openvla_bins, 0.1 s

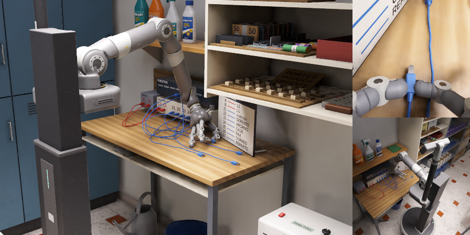R 176 116 2269, 42 84 -35, -71 6 -70, 7, tips 0 -17 157, 30 105 172, 0 13 159, -30 119 162. Camera 1544, 0 -96 -27

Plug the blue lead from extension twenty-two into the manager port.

128 128 128 128 128 128 0 128 128 128 128 128 128 128 128 128 128 128 128
